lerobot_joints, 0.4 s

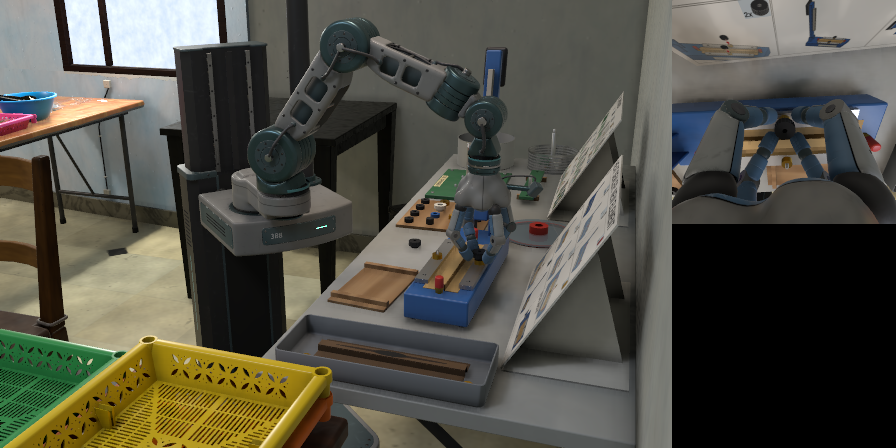R joints 5 -46 28 95 0 57 140, 537 261 93, 0 0 -100, -16 -99 0, 32, tips 0 -25 156, 27 0 157, 0 26 157, -24 0 157. Torso joints 533. Base. Camera 1571 -578 613, -84 43 -33, 46 89 -2
{"j1.pos": 4.7, "j2.pos": -46.0, "j3.pos": 27.9, "j4.pos": 95.0, "j5.pos": 0.0, "j6.pos": 57.0, "j7.pos": 140.3, "grip.pos": 20, "thumb_x.pos": 0.0, "thumb_y.pos": -25.3, "thumb_z.pos": 156.3, "index_x.pos": 26.8, "index_y.pos": 0.0, "index_z.pos": 156.9, "middle_x.pos": 0.0, "middle_y.pos": 26.0, "middle_z.pos": 156.7, "ring_x.pos": -24.5, "ring_y.pos": 0.0, "ring_z.pos": 157.1, "t1.pos": 533.3, "forward.pos": 0.0, "left.pos": 0.0, "turn_left.pos": 0.0}

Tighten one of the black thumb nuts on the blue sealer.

{"j1.pos": 7.8, "j2.pos": -49.8, "j3.pos": 29.3, "j4.pos": 92.9, "j5.pos": -0.2, "j6.pos": 57.8, "j7.pos": 89.9, "grip.pos": 25, "thumb_x.pos": 0.0, "thumb_y.pos": -29.4, "thumb_z.pos": 156.9, "index_x.pos": 29.5, "index_y.pos": 0.0, "index_z.pos": 157.0, "middle_x.pos": 0.0, "middle_y.pos": 30.0, "middle_z.pos": 156.7, "ring_x.pos": -29.3, "ring_y.pos": 0.0, "ring_z.pos": 156.9, "t1.pos": 533.2, "forward.pos": -0.1, "left.pos": 0.0, "turn_left.pos": 0.0}
